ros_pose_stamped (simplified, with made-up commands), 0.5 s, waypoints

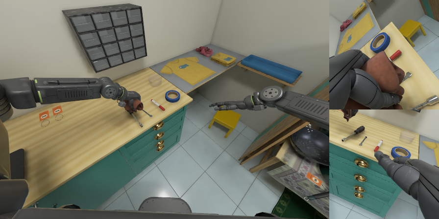R 492 -271 1041, -28 34 -90, 77 64 0, 30, tips 59 75 70, 22 116 86, 4 121 93, -14 115 88, -31 94 80. L 562 169 1027, 0 0 -100, -73 68 0, 14, tips 14 -18 105, 18 -45 106, 3 -44 105, -11 -40 102, -24 -41 92. Base. Head 2 49. Camera 132 2 1497, 66 2 -75, 3 -100 0
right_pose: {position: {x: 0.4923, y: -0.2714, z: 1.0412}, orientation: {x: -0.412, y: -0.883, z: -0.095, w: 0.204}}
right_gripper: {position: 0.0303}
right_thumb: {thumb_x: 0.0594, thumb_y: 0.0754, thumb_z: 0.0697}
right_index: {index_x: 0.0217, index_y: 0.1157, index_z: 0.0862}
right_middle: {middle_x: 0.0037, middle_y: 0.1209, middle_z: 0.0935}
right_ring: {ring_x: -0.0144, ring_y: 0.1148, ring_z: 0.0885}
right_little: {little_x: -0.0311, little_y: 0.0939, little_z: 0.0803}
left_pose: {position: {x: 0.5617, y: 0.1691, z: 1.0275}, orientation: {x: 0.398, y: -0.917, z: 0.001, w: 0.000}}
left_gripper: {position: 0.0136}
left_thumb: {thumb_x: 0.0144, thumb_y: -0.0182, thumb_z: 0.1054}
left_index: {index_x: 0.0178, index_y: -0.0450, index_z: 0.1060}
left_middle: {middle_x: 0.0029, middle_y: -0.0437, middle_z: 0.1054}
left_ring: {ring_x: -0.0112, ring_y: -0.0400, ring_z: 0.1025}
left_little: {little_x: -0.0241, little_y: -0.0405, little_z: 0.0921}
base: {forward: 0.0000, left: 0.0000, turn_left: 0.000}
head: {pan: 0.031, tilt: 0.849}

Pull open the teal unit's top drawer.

right_pose: {position: {x: 0.4926, y: -0.2714, z: 1.0410}, orientation: {x: -0.412, y: -0.883, z: -0.095, w: 0.204}}
right_gripper: {position: 0.0000}
right_thumb: {thumb_x: 0.0516, thumb_y: 0.0829, thumb_z: 0.0657}
right_index: {index_x: 0.0197, index_y: 0.0748, index_z: 0.0926}
right_middle: {middle_x: 0.0039, middle_y: 0.0813, middle_z: 0.0988}
right_ring: {ring_x: -0.0115, ring_y: 0.0828, ring_z: 0.0963}
right_little: {little_x: -0.0299, little_y: 0.0805, little_z: 0.0834}
left_pose: {position: {x: 0.5620, y: 0.1691, z: 1.0274}, orientation: {x: 0.398, y: -0.917, z: 0.001, w: 0.000}}
left_gripper: {position: 0.0000}
left_thumb: {thumb_x: 0.0129, thumb_y: -0.0248, thumb_z: 0.1044}
left_index: {index_x: 0.0176, index_y: -0.0420, index_z: 0.1051}
left_middle: {middle_x: 0.0031, middle_y: -0.0430, middle_z: 0.1054}
left_ring: {ring_x: -0.0108, ring_y: -0.0386, ring_z: 0.1018}
left_little: {little_x: -0.0227, little_y: -0.0398, little_z: 0.0913}
base: {forward: -0.0001, left: 0.0001, turn_left: 0.000}
